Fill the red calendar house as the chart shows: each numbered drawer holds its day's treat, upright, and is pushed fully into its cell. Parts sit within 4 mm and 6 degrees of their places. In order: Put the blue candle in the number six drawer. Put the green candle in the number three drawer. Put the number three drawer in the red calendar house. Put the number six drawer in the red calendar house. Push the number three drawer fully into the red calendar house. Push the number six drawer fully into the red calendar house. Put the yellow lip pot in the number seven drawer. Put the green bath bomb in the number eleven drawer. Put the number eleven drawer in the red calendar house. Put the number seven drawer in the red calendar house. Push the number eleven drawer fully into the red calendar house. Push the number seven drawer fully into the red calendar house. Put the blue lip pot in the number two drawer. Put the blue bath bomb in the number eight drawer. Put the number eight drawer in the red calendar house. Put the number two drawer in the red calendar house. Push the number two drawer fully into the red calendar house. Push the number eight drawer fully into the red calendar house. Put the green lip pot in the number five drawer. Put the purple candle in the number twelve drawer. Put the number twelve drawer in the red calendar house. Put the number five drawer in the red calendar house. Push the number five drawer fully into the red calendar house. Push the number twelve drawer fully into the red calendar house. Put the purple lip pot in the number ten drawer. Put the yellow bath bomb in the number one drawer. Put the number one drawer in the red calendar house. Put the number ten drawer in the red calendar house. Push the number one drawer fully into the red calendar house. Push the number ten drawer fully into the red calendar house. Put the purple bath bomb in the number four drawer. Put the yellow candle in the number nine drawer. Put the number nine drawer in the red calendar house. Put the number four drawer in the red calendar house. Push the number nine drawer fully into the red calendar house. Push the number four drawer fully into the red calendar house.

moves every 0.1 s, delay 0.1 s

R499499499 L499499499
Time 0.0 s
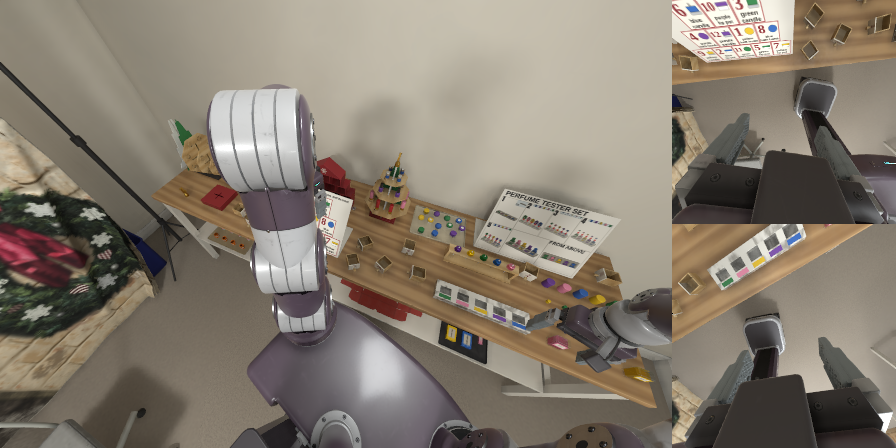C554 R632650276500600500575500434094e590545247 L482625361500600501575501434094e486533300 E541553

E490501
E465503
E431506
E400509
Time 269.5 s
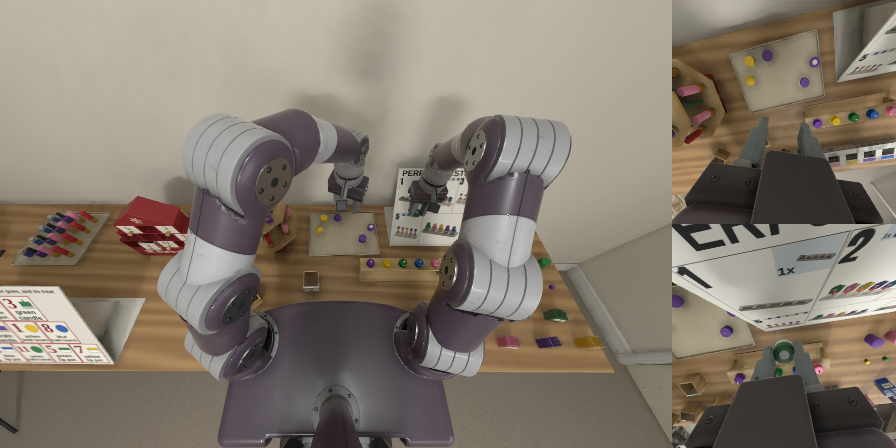C557 R570654362500600500600500501029e559550310 L513637355501600507592502461043e479545300 E500557

L529547508497507500500
L524550507498506500500
L518553506498505500500
L512555503
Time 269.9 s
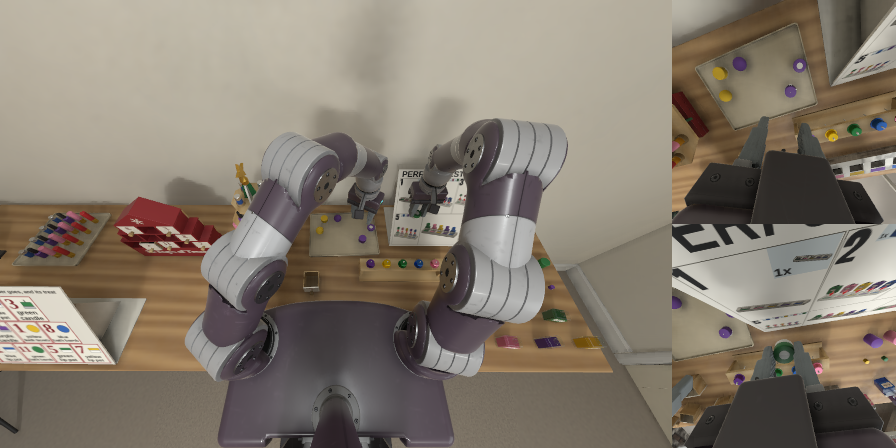C557 R571655362500600500600500501029e559551310 L525658359500600501588501452043e491560312 E500557

L506556501500501499500
L502550500
L500540500
L499525499
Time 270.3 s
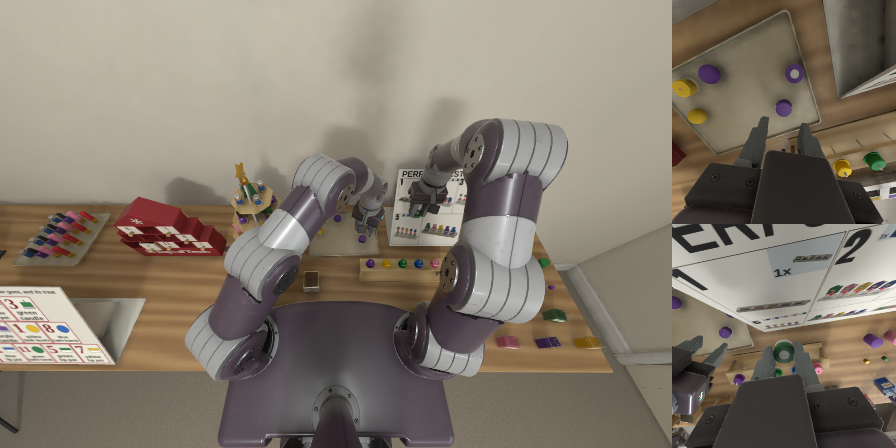C557 R571655362500600500600500501029e559551310 L528680360499600500587500450043e498575319 E500557

hold
hold
hold
hold
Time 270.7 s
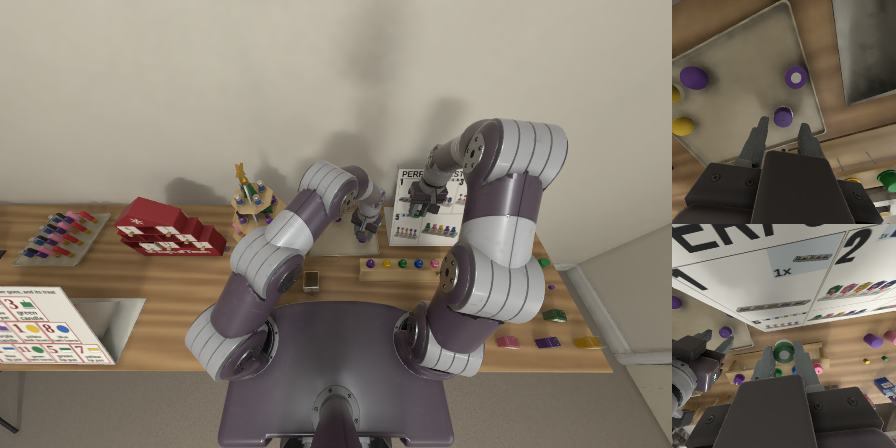C557 R571655362500600500600500501029e559551310 L529686360500600500587500450043e499579320 E500557

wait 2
R498499499 L498499499
hold
R498499499
hold
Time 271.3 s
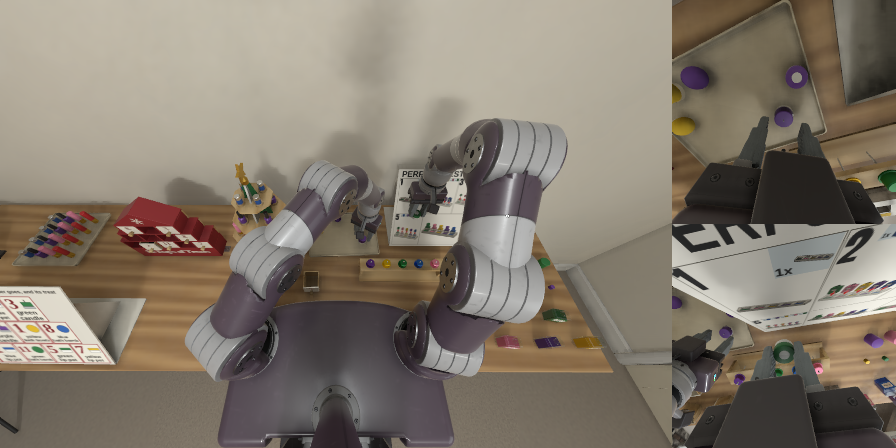C557 R570655362500600500600500501029e559551310 L528686360500600500587500450043e499579320 E500557

hold
L500506499500501500500
L500513500
L499516500
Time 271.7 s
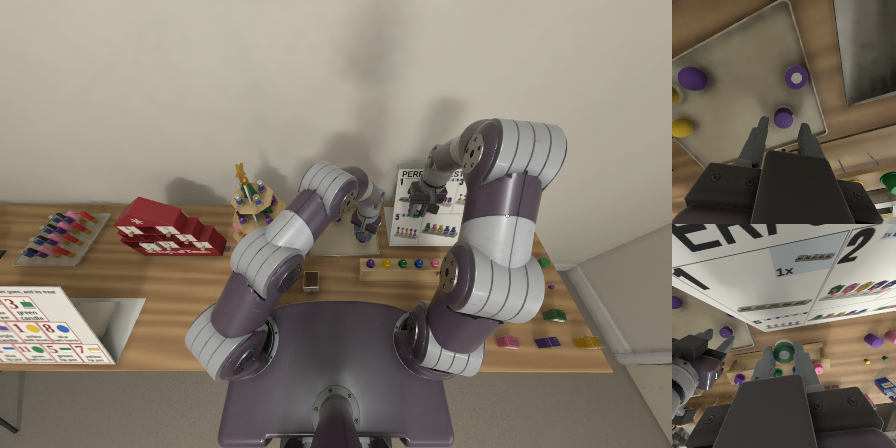C557 R570655362500600500600500501029e559551310 L528688360500600500586500449043e499580321 E500557

L499514500500500500500
L499508499
hold
hold
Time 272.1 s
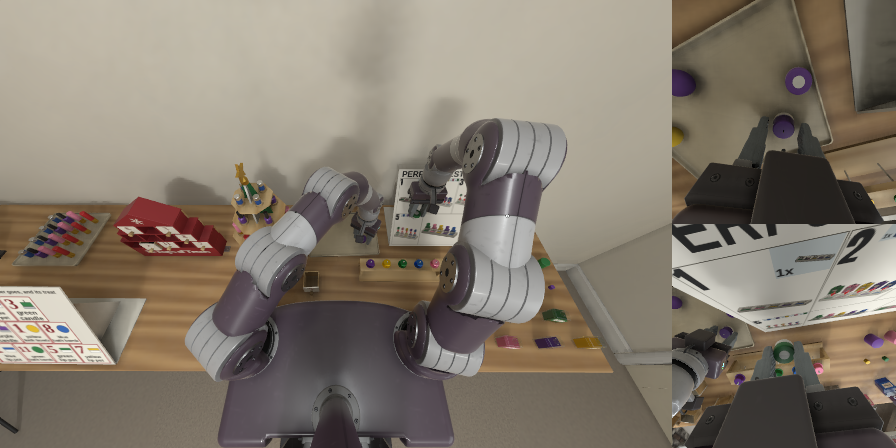C557 R570655362500600500600500501029e559551310 L528693360500600500586500449043e500585322 E500557

L499499499500500500460
L499499499500500500460
L499499499500500500465
hold
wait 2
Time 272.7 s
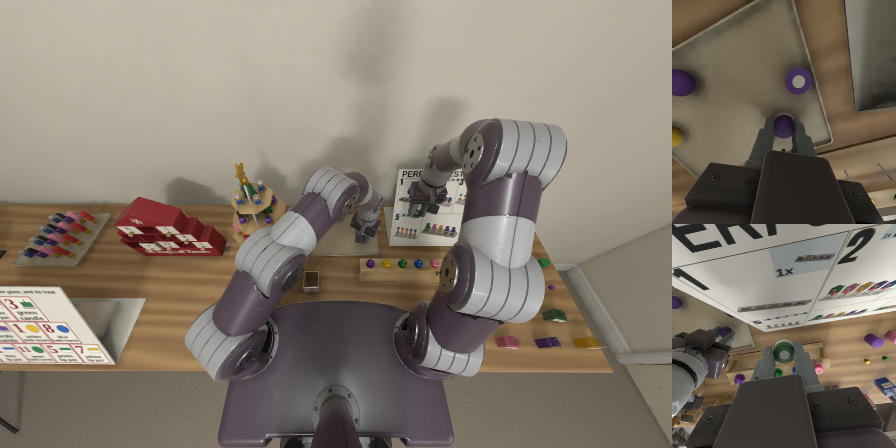C557 R570655362500600500600500501029e559551310 L528693360500600500586500449028e500585322 E500557

L499484500
L497471500500502499500
L488470499500512499500
L478478497499522500500
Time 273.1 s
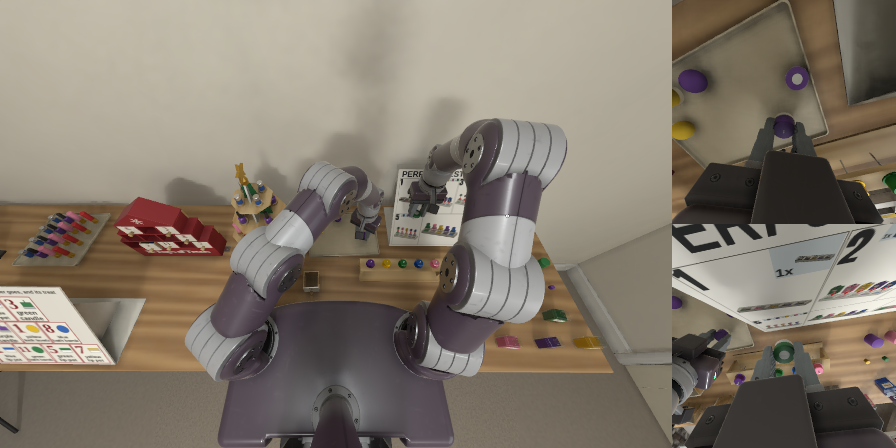C557 R570655362500600500600500501029e559551310 L528688360500600500586500448028e499580321 E500557

L472486497498528500500
L470491497497531500500
L469493497497532500500
L469493496498532500500
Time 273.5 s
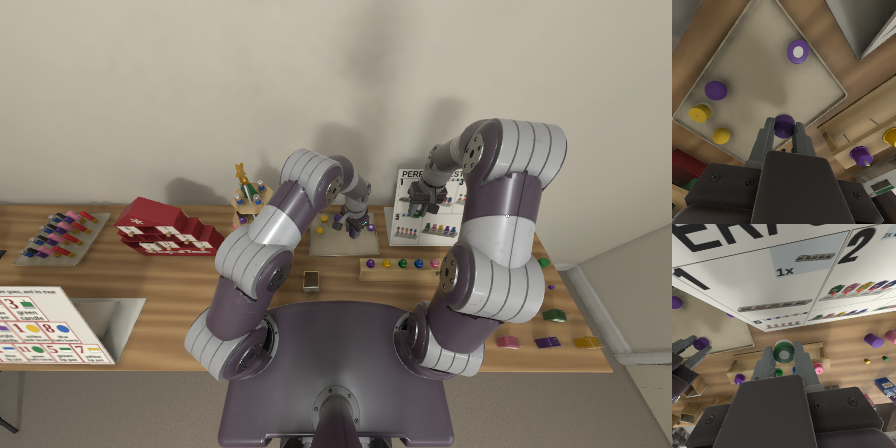C557 R570655362500600500600500501029e559551310 L517681359500600497556497417028e492573321 E500557

L469493496498531500500
L469493496498531500500
L469493497498531500500
L469493497498531500500
